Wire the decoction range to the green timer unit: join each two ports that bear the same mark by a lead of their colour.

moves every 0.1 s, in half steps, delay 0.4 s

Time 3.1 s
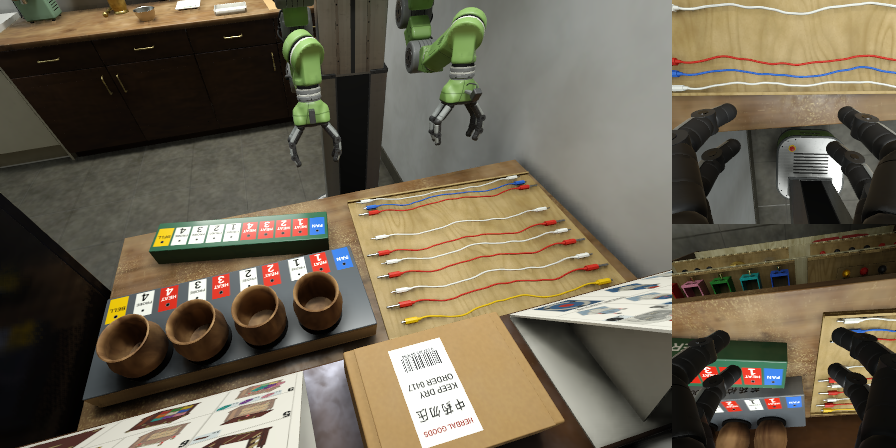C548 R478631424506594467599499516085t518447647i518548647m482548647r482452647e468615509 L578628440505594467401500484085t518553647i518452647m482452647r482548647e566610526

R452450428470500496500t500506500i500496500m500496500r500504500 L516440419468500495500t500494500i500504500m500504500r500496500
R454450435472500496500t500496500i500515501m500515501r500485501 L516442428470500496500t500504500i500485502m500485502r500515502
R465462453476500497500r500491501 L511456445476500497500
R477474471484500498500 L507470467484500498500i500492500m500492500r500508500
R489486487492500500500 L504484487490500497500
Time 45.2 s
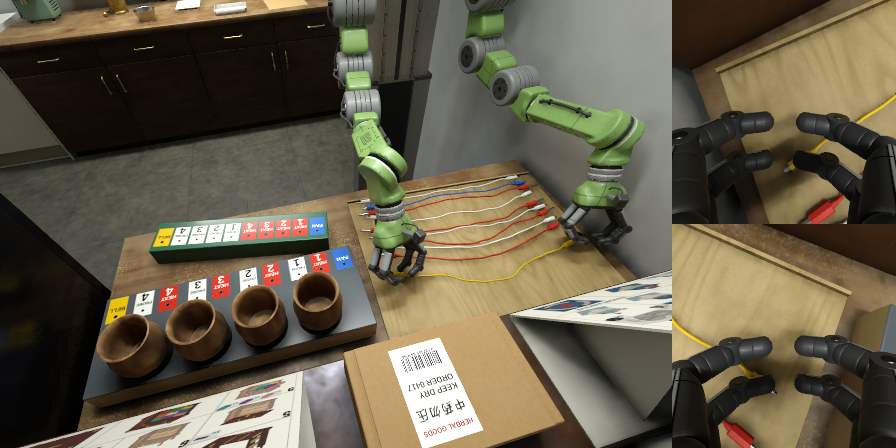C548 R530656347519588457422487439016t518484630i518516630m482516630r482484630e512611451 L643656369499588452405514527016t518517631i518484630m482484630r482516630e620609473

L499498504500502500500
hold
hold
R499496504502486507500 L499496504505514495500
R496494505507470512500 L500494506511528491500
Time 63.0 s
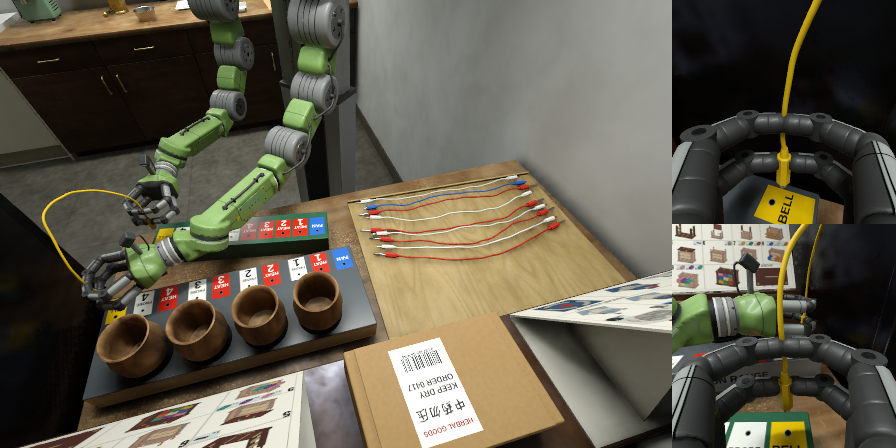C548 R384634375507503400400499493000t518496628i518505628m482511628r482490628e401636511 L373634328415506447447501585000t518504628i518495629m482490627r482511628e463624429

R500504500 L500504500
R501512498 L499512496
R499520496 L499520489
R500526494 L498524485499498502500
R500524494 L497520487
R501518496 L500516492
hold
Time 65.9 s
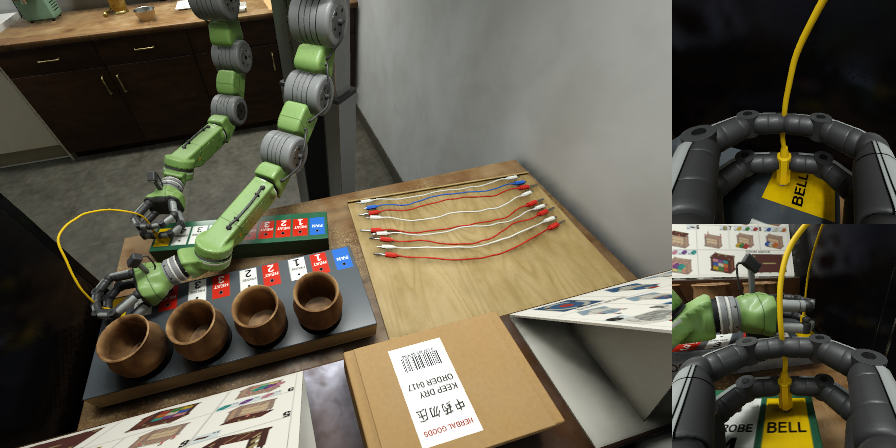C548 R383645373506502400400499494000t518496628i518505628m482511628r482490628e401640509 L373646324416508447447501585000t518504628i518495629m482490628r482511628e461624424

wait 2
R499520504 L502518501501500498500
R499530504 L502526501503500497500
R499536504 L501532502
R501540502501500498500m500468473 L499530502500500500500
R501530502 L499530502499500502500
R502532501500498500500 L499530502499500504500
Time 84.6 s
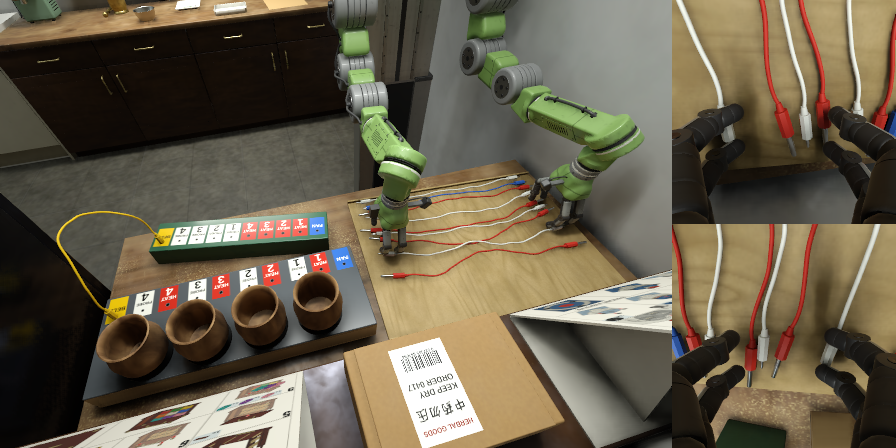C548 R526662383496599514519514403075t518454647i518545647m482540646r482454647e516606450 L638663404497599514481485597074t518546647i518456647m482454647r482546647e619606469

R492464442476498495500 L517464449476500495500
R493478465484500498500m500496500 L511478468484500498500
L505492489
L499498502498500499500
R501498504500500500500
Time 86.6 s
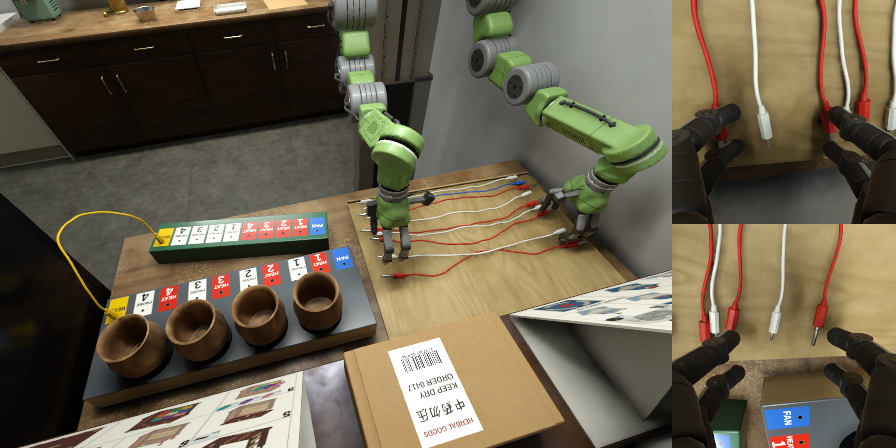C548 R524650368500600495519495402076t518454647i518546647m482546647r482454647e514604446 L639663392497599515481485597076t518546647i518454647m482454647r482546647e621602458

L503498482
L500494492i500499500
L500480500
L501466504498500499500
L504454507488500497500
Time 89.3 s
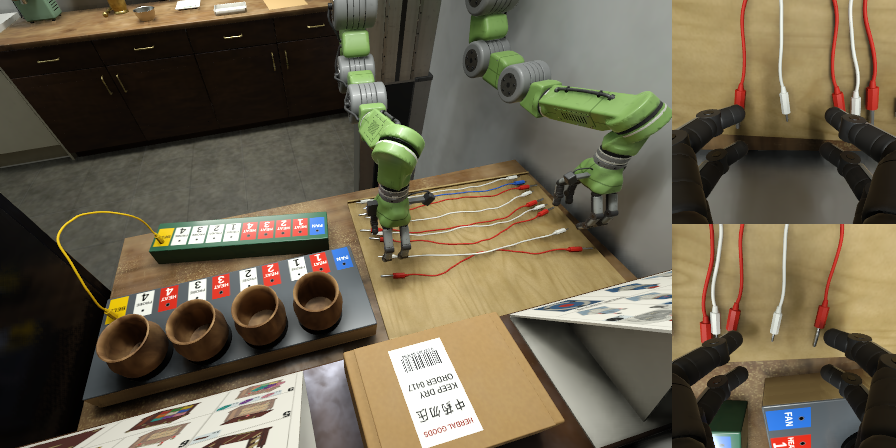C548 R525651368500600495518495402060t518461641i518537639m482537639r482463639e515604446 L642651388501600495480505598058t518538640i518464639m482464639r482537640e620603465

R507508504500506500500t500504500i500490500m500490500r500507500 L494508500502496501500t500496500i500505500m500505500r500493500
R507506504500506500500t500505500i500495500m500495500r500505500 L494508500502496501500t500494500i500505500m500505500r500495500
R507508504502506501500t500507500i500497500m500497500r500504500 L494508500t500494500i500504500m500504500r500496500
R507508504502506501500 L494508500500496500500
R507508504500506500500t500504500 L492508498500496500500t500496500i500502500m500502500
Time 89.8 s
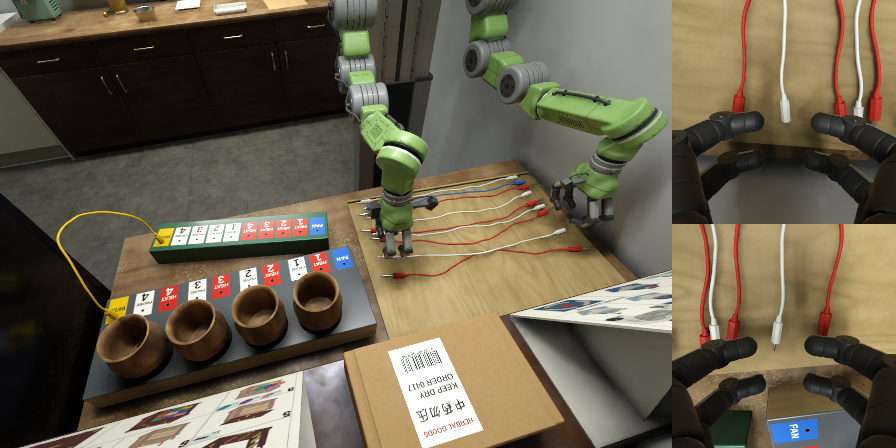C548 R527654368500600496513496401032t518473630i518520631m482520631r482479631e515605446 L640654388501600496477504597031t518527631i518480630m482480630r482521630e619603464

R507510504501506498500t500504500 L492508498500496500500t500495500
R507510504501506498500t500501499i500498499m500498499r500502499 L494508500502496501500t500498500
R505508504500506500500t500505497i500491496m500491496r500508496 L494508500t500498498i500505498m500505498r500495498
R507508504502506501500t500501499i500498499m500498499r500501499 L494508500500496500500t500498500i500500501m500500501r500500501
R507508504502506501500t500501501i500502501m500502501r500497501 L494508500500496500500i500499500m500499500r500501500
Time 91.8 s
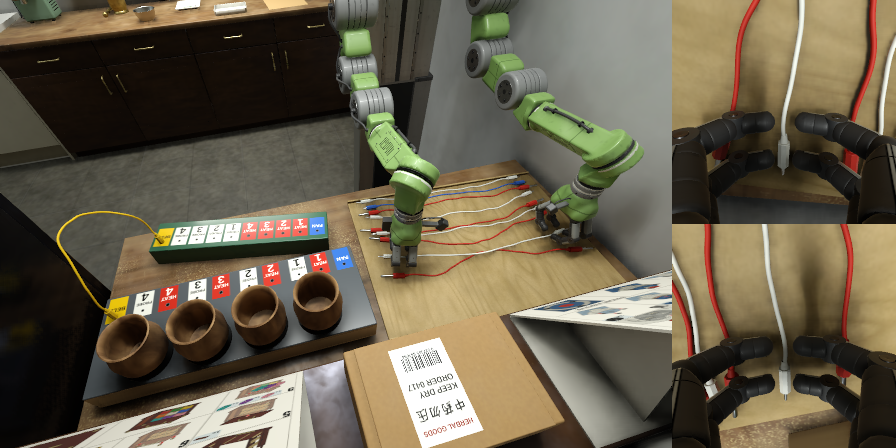C548 R534668370500600500494500400015t518484631i518515630m482515630r482484631e518609446 L635668385500600501466499594015t518516631i518485631m482485631r482515631e618607461

hold
Rt500503500i500498500m500498500r500503500 Lt500497500i500503500m500503500r500497500
Rt500505500i500495500m500495500r500505500 Lt500495500i500505500m500505500r500495500
Lt500495500
Rt500504500i500495500m500495500r500505500 Lt500496500i500505500m500505500r500495500
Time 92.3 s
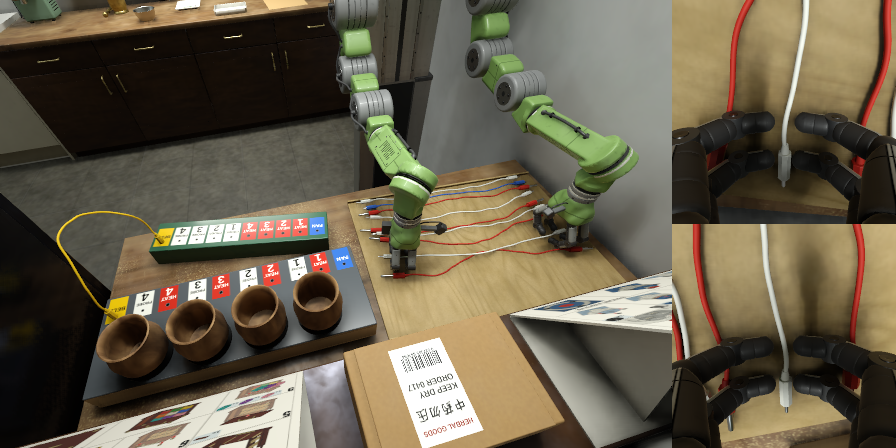C548 R534670370500600500494500400014t518485630i518515630m482515630r482485630e518609446 L635670385500600500466500594015t518516631i518485631m482485631r482515631e618607461

Rt500503500i500495500m500501500r500499500 Lt500497500i500505500m500500499r500500499
Rt500503500i500495500m500501500r500499500 Lt500497500i500505500
Rt500504500i500495500 Lt500496500i500505500
R499502502i500495500 Li500505500
Rt500504500i500494500 Lt500496500i500506500m500500501r500500501
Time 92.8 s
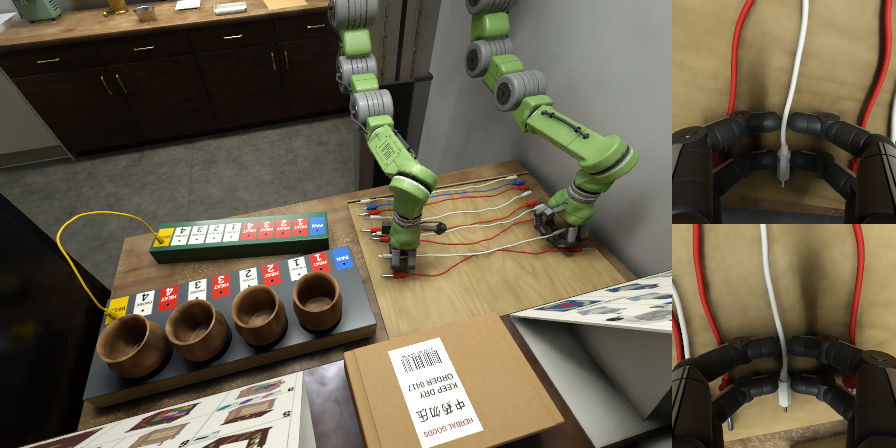C548 R534670370500600500494500400003t518491631i518509631m482512631r482488631e518609446 L635670385500600500466500594002t519509631i518491631m482488631r482512631e618607461

Rt500504496i500492495m500493496r500507496 Lt500500499i500502499
Rt500514488i500478482m500478485r500522485 Lt500490493i500517489m500515492r500485492
Rt500522480i500468468m500468473r500532473 Lt500481484i500529475m500528478r500472478
Rt500523479i500467466m500467470r500533470 Lt500476478i500534464m500533468r500466468
R499494502t500521482i500469470m500468472r500533471 L499494504t500478480i500532467m500532470r500467470
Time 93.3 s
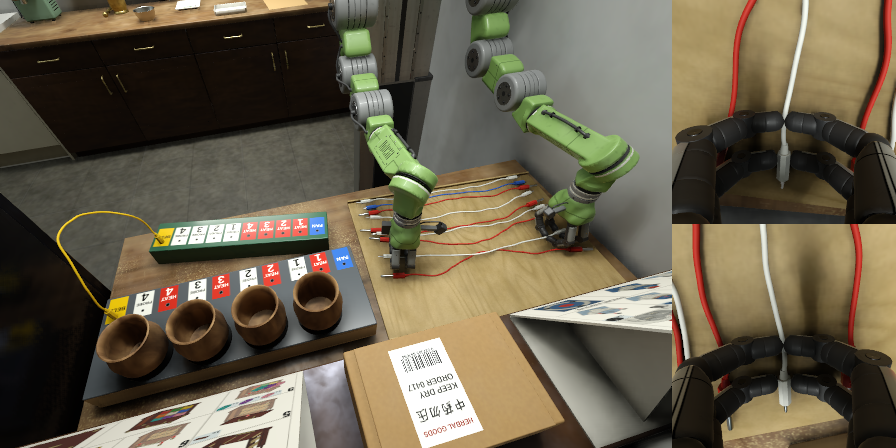C548 R534670370501600500494500400000t518492632i518507632m482512630r482488630e518609446 L635670385500600500466500594000t519508632i518492632m482487631r482513631e618607461

R499484502r500532472 L499486504i500532469m500532472r500467471
R499470502 L499470504r500468472
R499458504e501488496 L499458504
R505444504499502498500e501482496 L496444499498498501500e501486496
R512434503498502493500e500478500 L491434493493496504500e501488496
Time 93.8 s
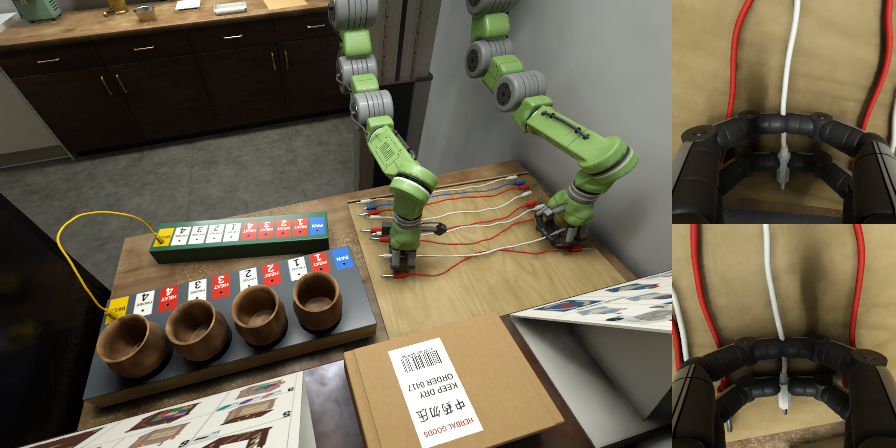C548 R534670370500600500494500400000t519496628i518504628m482510628r482490628e518609446 L635670385500600500466500594000t519504629i518496629m482490628r482510628e618607461

R525428507494502486500 L482430482485492510500
R537426508490504476500 L474428474479486515500
R547424509489506472500 L472424467474484518500
R548420507488508470500 L470420465472484519500
R550418508486508469500 L473418463472482519500
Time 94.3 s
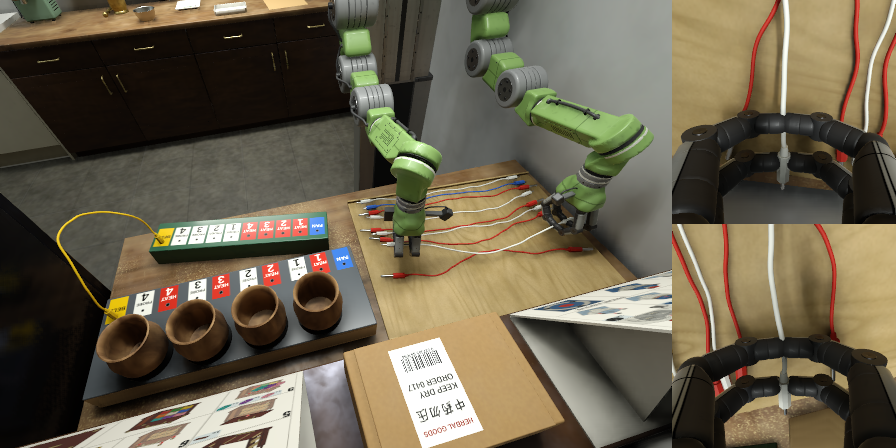C548 R537655370506600497493498400000t519495628i518504628m482510628r482490628e518605447 L633655383497600494463504593000t519504629i518496629m482490628r482510628e618604462

R547414509486506469500 L475414462472482519500
R545410509488506470500 L477408462469484520500
R543406508488506470500 L479406465469484520500
R542404508488506470500 L484404468472482519500
R540400507488506470500e496488507 L486400469472482519500
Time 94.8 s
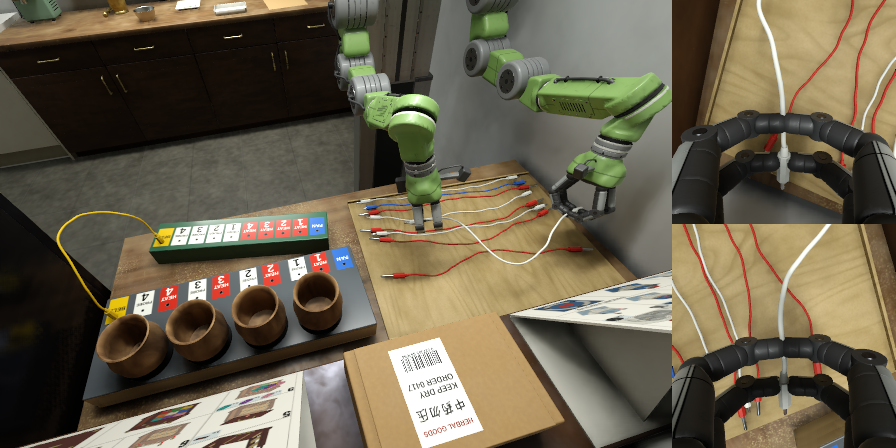C548 R550634372531594484485489402000t519495628i518504628m482510628r482490628e517601453 L625634372484594469447518583000t519504629i518496629m482490628r482510628e618599464

R535400508488506470500 L490398470472484519500
R533398509488506470500 L492398471472484517500
R531398509487506471500 L495394474472484517500
R526402510487506473500 L498402479474486518500
R520420510489504478500 L498420485478490512500
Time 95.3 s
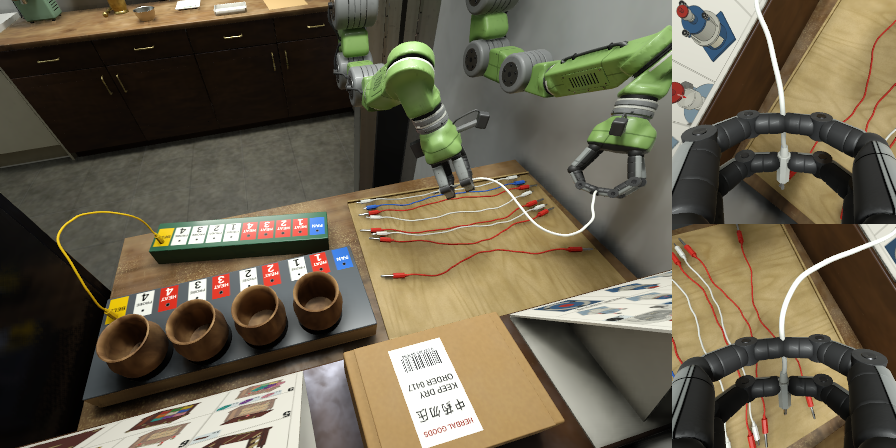C548 R561608373553580472475483405000t519495628i518504628m482510628r482490628e516597456 L621609362476579443431527567000t519504629i518496629m482490628r482510628e619595464

R512444508494502484500 L499444489485492508500
R505474504 L499472496
R502492501499500498500 L500492500498498501500
L499500502
Re505532476
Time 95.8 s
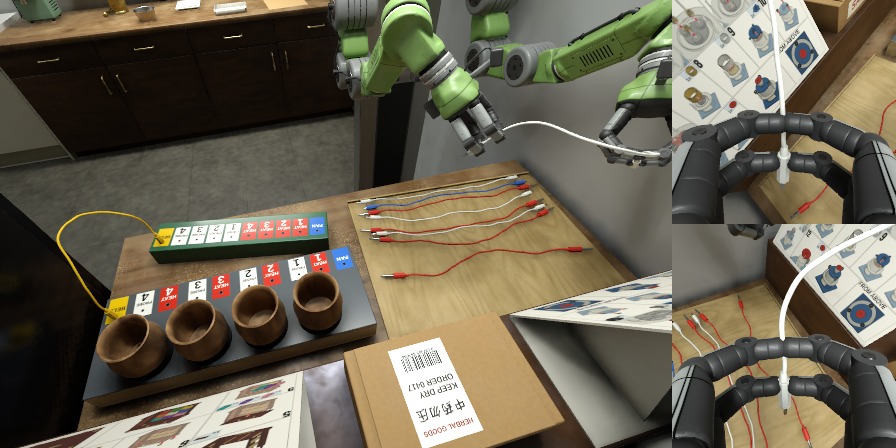C548 R568586374567564463467480408000t519495628i518504628m482510628r482490628e515593458 L620586356474563426421530553000t519504629i518496629m482490628r482510628e620591463

R499498504
Re501522482
hold
hold
hold
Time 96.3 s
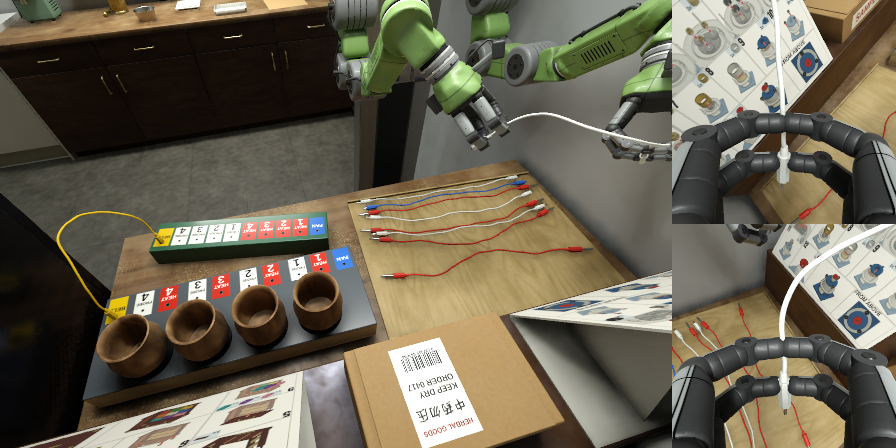C548 R569585374568563462467480408000t519495628i518504628m482510628r482490628e515595456 L620585356474562426420530552000t519504629i518496629m482490628r482510628e620591464

hold
hold
hold
hold
hold
hold
L499498502
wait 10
B500499497
B501494486
B501486469
B502479452
R484500500 B502473440
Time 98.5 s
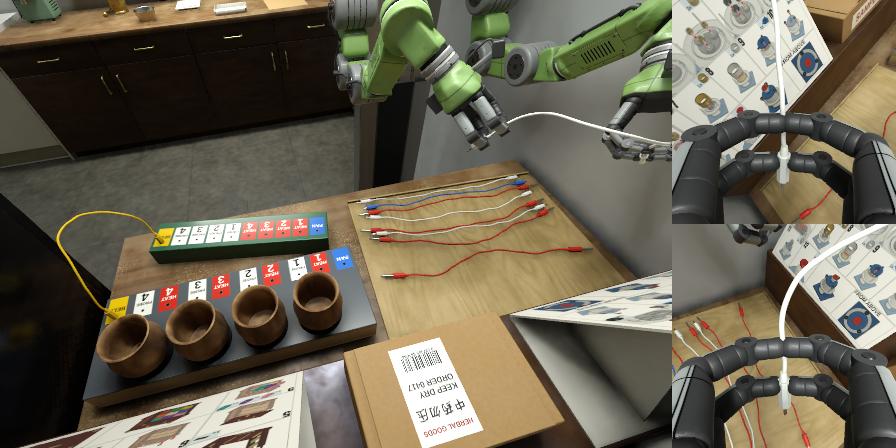C548 R568585374568563462467480408000t519495628i518504628m482510628r482490628e515595455 L620585356474562426420530552000t519504629i518496629m482490628r482510628e619591463

B502470433
B502470434
B502474441
B501480454
B500488471
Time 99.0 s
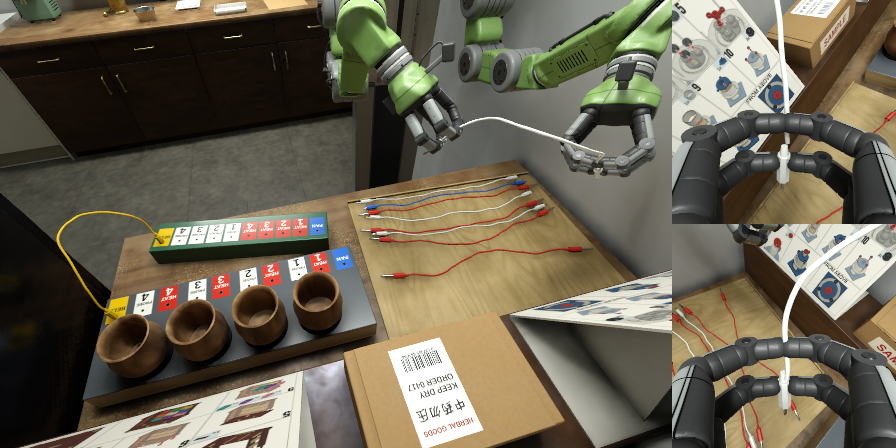C548 R536585371561564453454480414000t519495628i518504628m482510628r482490628e492596460 L585585345463562430429530564000t519504629i518496629m482490628r482510628e596591450

B501495487
B503495487
L507502498499500502500 B505489472
L494502498 B508482454
B510476441
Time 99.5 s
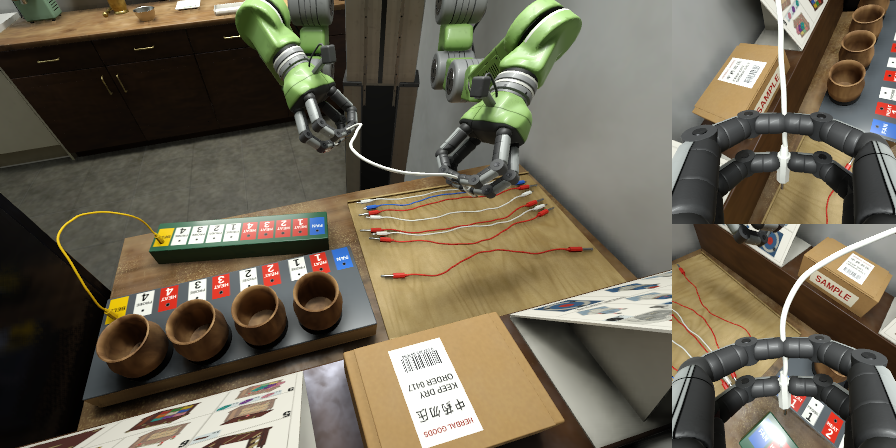C548 R498585374553563443440480423000t519495628i518504628m482510628r482490628e474595468 L541585340453562437441530575000t519504629i518496629m482490628r482510628e576591443

B511473434
B511472433
B510475440
Re500508494 B508480452
B505488468
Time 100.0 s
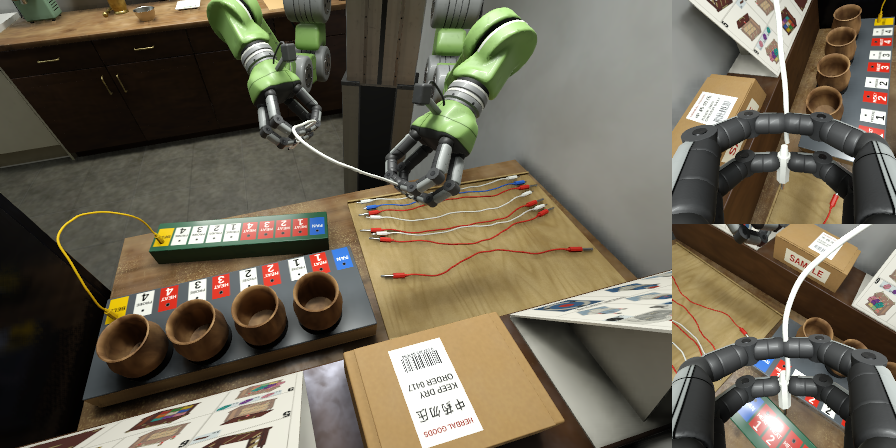C548 R470585377543564436429480432000t519495628i518504628m482510628r482490628e455595476 L508585338443561445452530582000t519504629i518496629m482490628r482510628e551591434

B503495484
B503496487
B507492476
B512486457
B517481443
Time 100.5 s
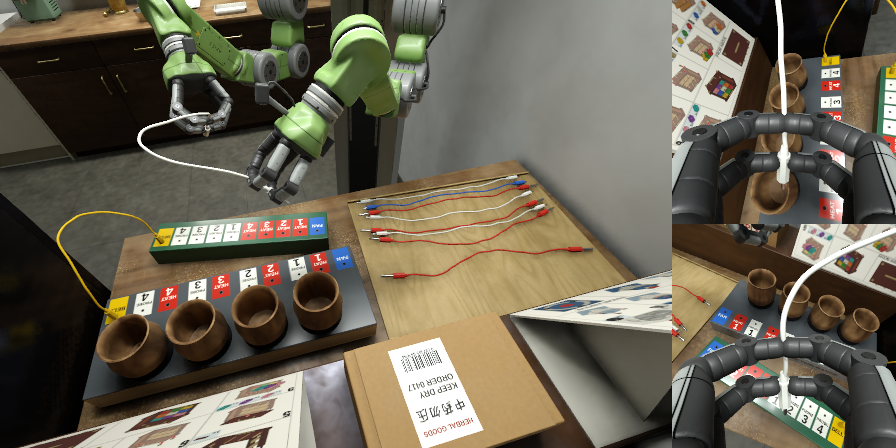C548 R433585389532563429418481446000t519495628i518504628m482510628r482490628e439596486 L463585344435562455467530589000t519504629i518496629m482490628r482510628e528591430

B519478435
B519477433
B517479438
B514483449
B510489464
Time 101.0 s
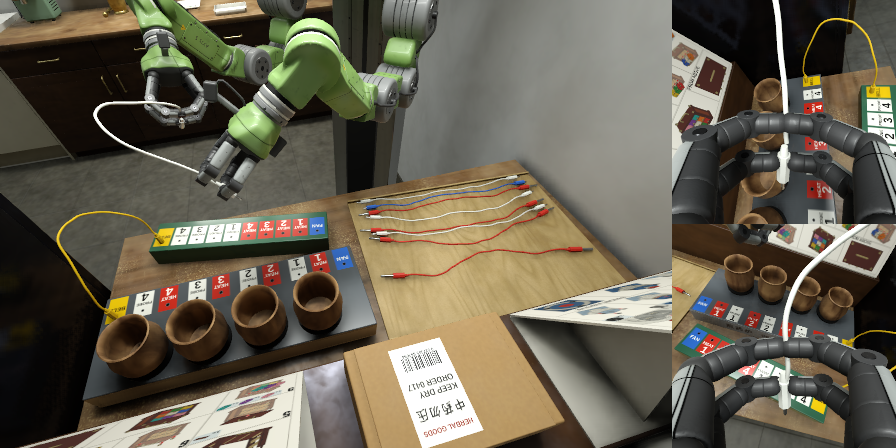C548 R409585398522564426412480457000t519495628i518504628m482510628r482490628e425596495 L433585349429561465479530593000t519504629i518496629m482490628r482510628e503591426

B505495482
hold
hold
hold
hold
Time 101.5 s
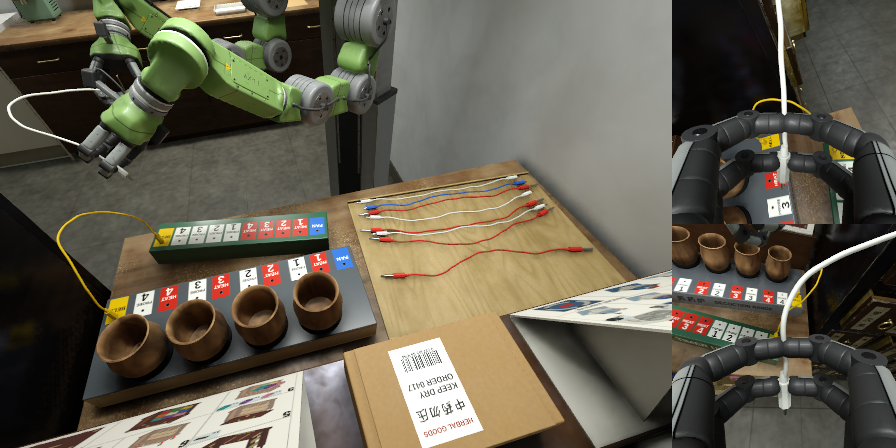C548 R375585419508563423405480474000t519495628i518504628m482510628r482490628e412596508 L390585365424562478497530595000t519504629i518496629m482490628r482510628e478591427

hold
hold
hold
hold
hold
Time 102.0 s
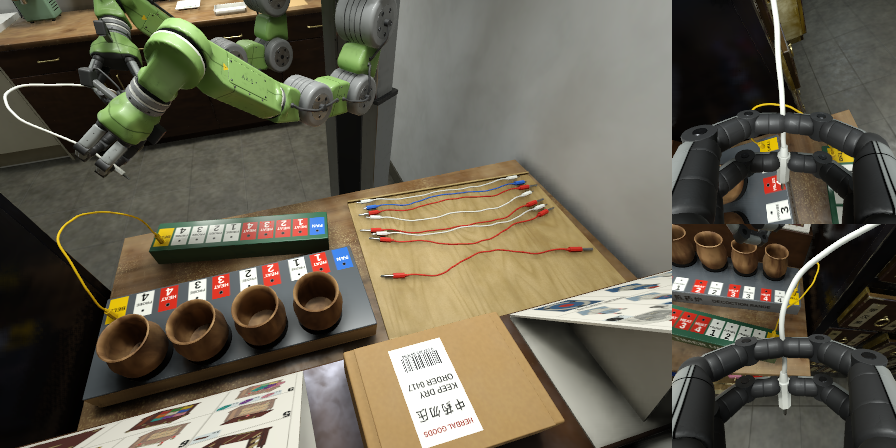C548 R376585418508563423405480474000t519495628i518504628m482510628r482490628e412596507 L391585364424561478497530595000t519504629i518496629m482490628r482510628e479591427

hold
hold
hold
hold
hold
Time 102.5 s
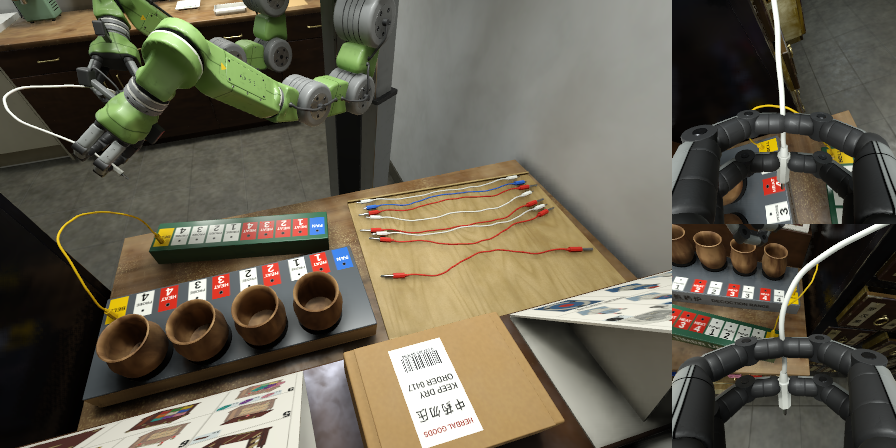C548 R376585418508563423405480474000t519495628i518504628m482510628r482490628e412596507 L391585365424561478497530595000t519504629i518496629m482490628r482510628e479591427

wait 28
R502500501 L502500501
R508506494498502499500 L507504496499498502500
R517512484494502498500 L516512488501496504500
R529524471490504497500 L530524475502492509500
R539534457489508495500 L541534464503488513500
R549546443485510494500 L552544454501486517500
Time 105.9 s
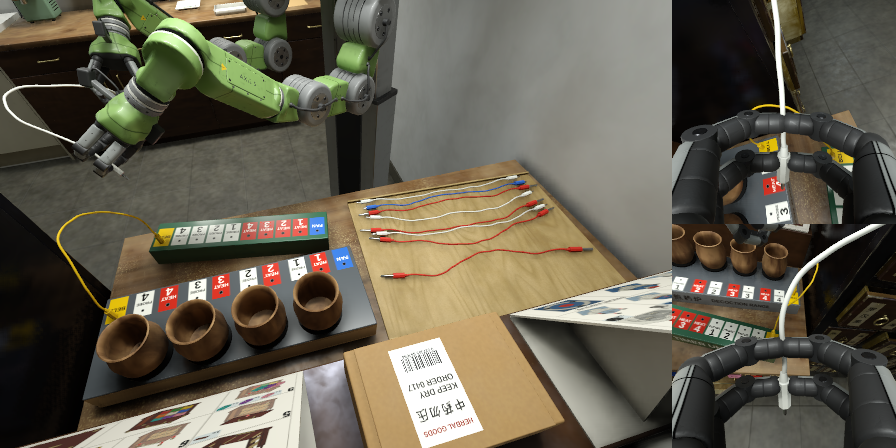C548 R376585417508563423405480475000t519495628i518504628m482510628r482490628e412596507 L391586364424561478496530595000t519504629i518496629m482490628r482510628e479592427

R553550436483512493500r500533472 L559552446503484519500
R556556435481512495500 L564556443505482520500
R553556436479512494500 L561556445504482522500
R546560447477512492500t500521482 L555560453502480521500
R537564458476514491500 L544564462502478523500
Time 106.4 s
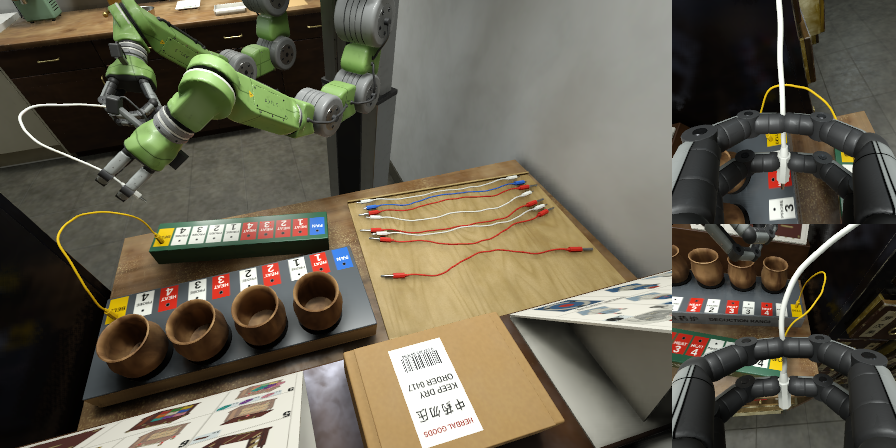C548 R386595404505554416403483483000t519495628i518504628m482510628r482490628e420607507 L401595354420552471483527595000t519504629i518496629m482490628r482510628e488602428

R524572474476516491500 L527570477503476526500
R514576487474516490500 L516574488504476528500
R504578499472516490500 L508576494504476528500
R499578504472516490500 L502576499503476528500
R496570501474514490500 L492572498501476525500
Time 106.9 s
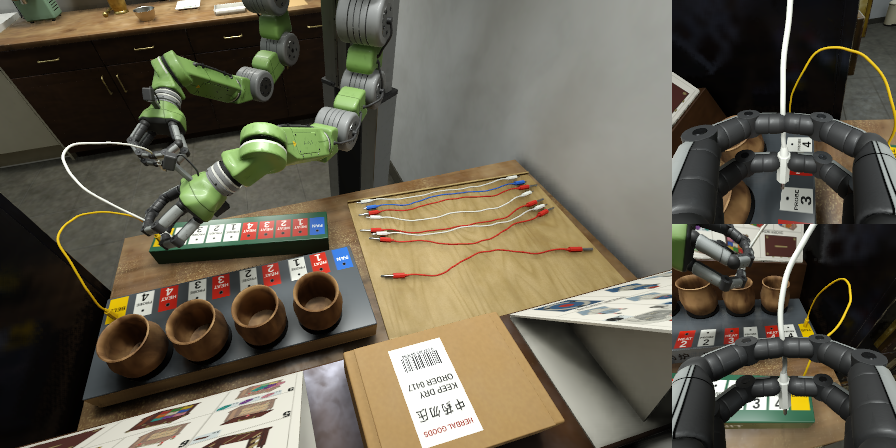C548 R397611391497537407401488498000t519496628i518504628m482510628r482490628e430621511 L414611341417536457461517590000t519504629i518496629m482490628r482510628e497616433

R495558495477512493500 L481560495500480523500
R494542486480510497500 L460544489499486518500
R492528475484506498500 L440530485498492514500
R491516464488502499500 L422516480495496511500
R492510460489500501500 L415508478493498509500
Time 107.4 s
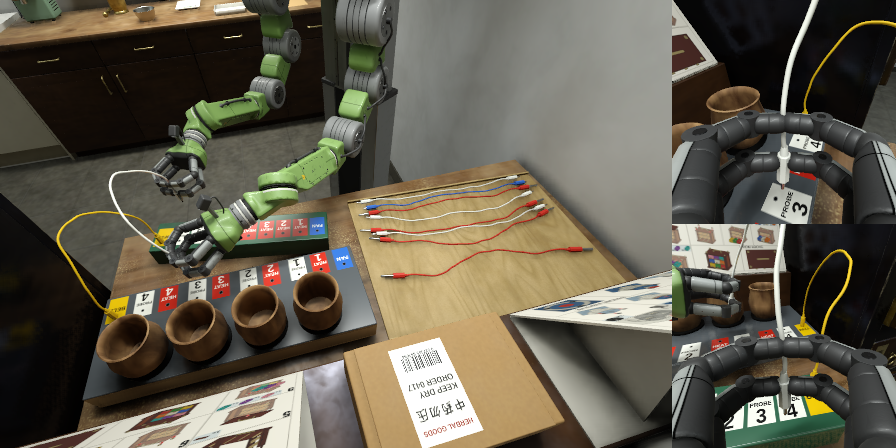C548 R397630389487516402401498512000t519496628i518504628m482510628r482490628e435632520 L413630339421519442441503581000t519504629i518496629m482490628r482510628e500628443

R494504463491500502500 L418502481494500507500
R496504470493500502500 L432500485495500505500
R498500479 L451498490
R499500489498500501500 L468496495497500503500
R501498496 L485496500
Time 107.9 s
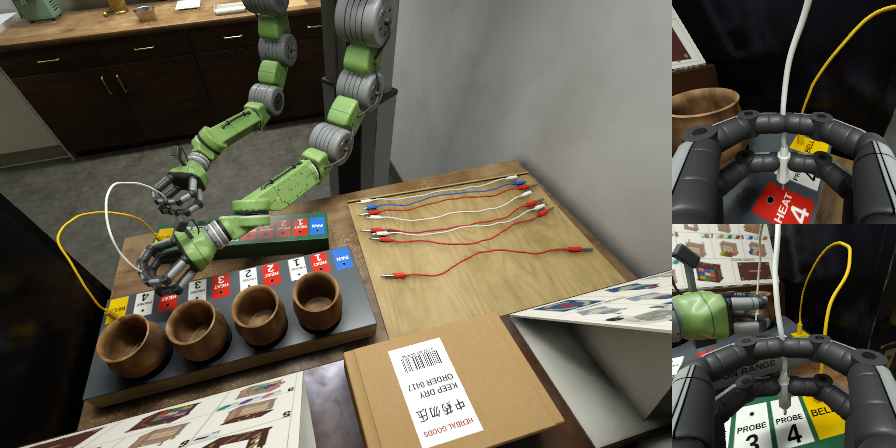C548 R394635380485505401401500515000t519496628i518504628m482510628r482490628e433635514 L394635333422509438438500578000t519504629i518496629m482490628r482510628e489627435

R502498501
hold
hold
hold
hold
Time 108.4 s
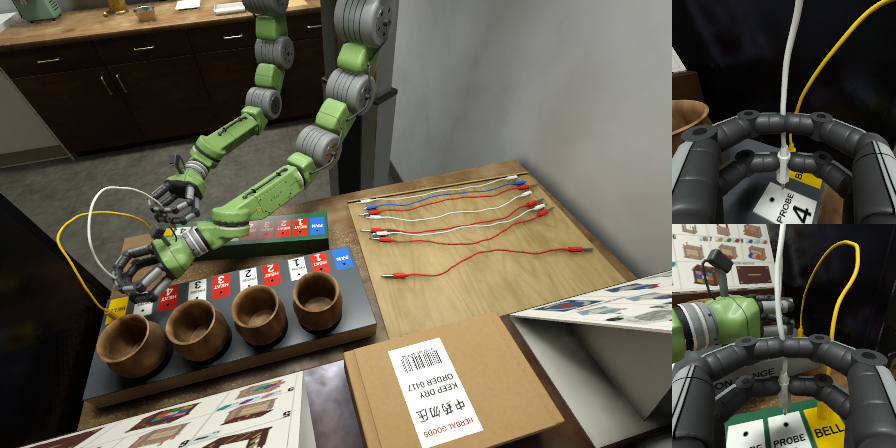C548 R394635376485503401401499515000t519496628i518504628m482510628r482490628e432635510 L387635331422506438438501578000t519504629i518496629m482490628r482510628e483626431

R499498504 L497498503
hold
L497496503
hold
hold
hold
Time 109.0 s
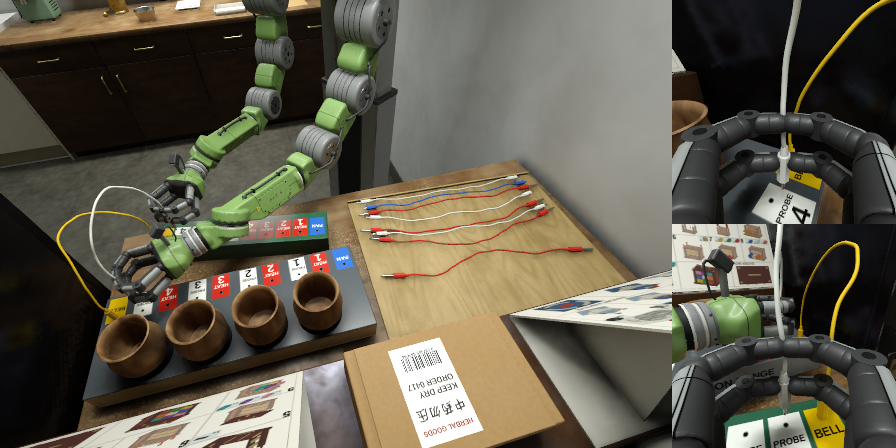C548 R394635377485503401401499515000t519496628i518504628m482510628r482490628e432635510 L386636331422506438438501578000t519504629i518496629m482490628r482510628e483626431

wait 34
R499508496 L504510493
R498520491498502499500 L505522483
R499526489 L505526483
R498522491 L504522487
R499514498 L504516495
R501510502 L502506501
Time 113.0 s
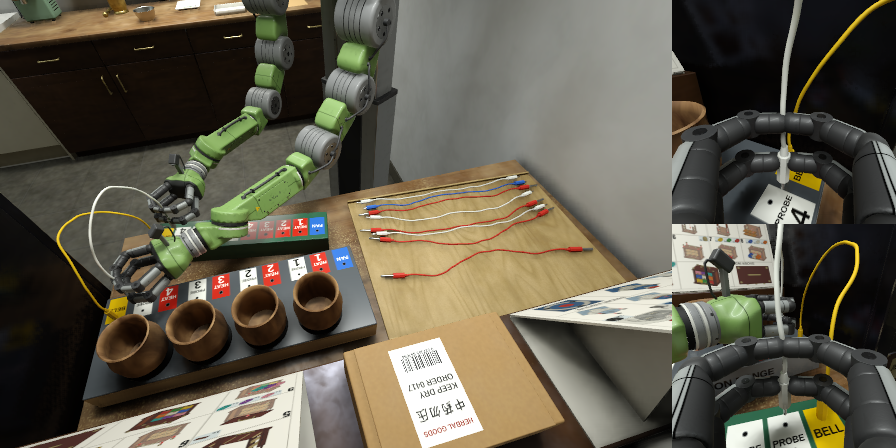C548 R394636376485503401401499515000t519496628i518504628m482510628r482490628e432636509 L386637330422506438438501578000t519504629i518496629m482490628r482510628e483627429

R503508505 L501504504
R503508503 L501508504501500498500
R501510502 L501510504
R499512502 L501512504
R499512502 L503510505501500498500
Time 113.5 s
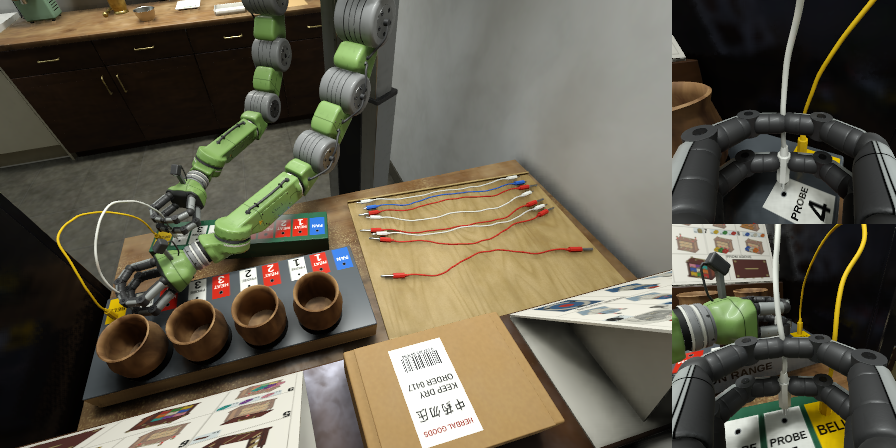C548 R393641374484502401401499516000t519496628i518504628m482510628r482490628e432637508 L387642327422506438438501578000t519504629i518496629m482490628r482510628e482627427

R501510502 L505510504503500497500
R501506502
hold
hold
R499512502 L503516505501500496500
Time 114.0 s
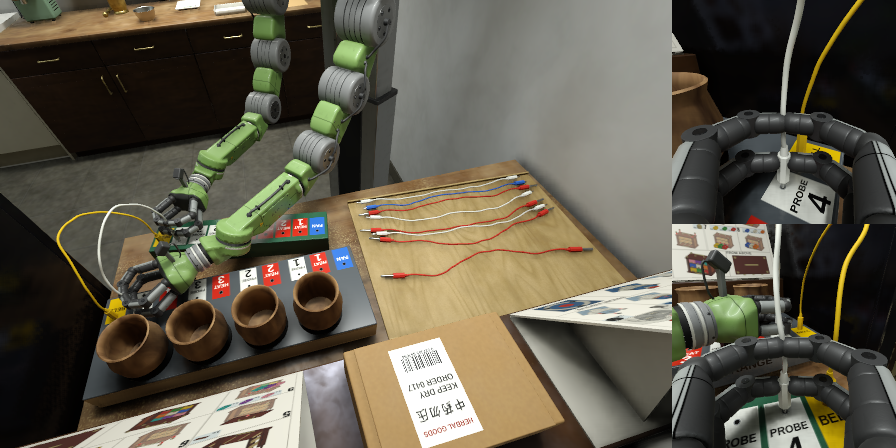C548 R393644374484502401401499516000t519496628i518504628m482510628r482490628e432638508 L387644327422507438438501578000t519504629i518496629m482490628r482510628e482627427

R501522502 L503528505
R501532502 L503534503
R501536502 L503538503
R500530500500500500500 L503538503502502501500
R500530500500500500500 L503534503499500502500
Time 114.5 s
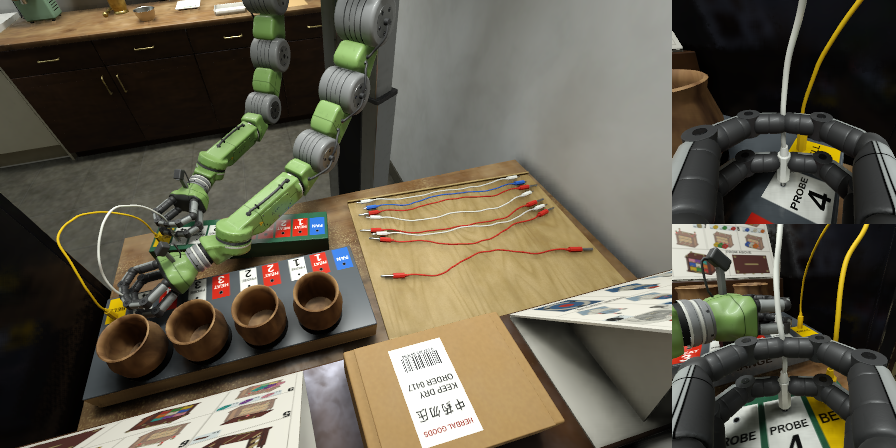C548 R393645374484502401401499516000t519496628i518504628m482510628r482490628e431639508 L387646328422508438438501578000t519504629i518496629m482490628r482510628e482627427

L504528501499500502500
hold
L502528501
hold
hold
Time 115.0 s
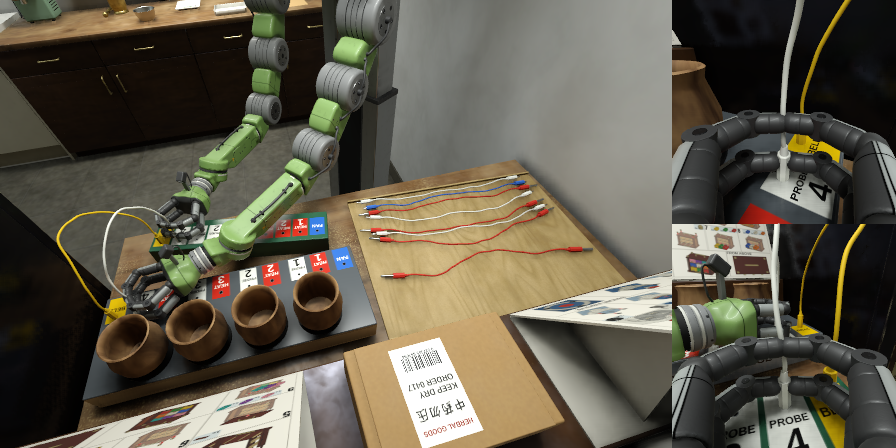C548 R393646374484499401401499516000t519495628i518504628m482510628r482490628e431639507 L387647328422505438438502578000t519504629i518496629m482490628r482510628e481626426

R499514502 L502514501
R499500502 L502500501
R500494500 L502496501
R502492501m500468473 L501494502
L503492503
